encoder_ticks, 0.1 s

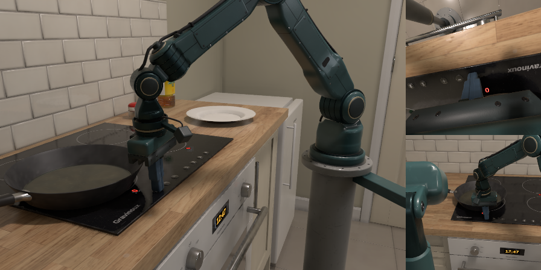R joints -5 39 92 7 54 45, 490 19 929, -7 -7 -99, 70 70 -10, 0. Camera 638 681 1239, -34 -90 -29, -93 36 0
1993,2487,3097,2122,2658,2557,0

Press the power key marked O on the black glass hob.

1993,2481,3093,2124,2669,2555,0
